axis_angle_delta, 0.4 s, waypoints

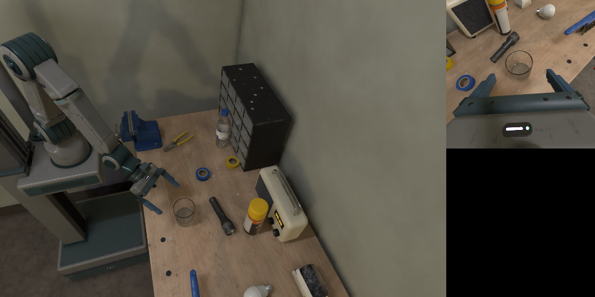R 417 -365 129, 60 -48 -64, -63 -78 0, 110. Camera 416 -854 947, 24 61 -76, 95 -30 7

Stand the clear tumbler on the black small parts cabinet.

position: 5.3 -3.8 -6.8; rotation: -0.74 0.55 0.40 0.1
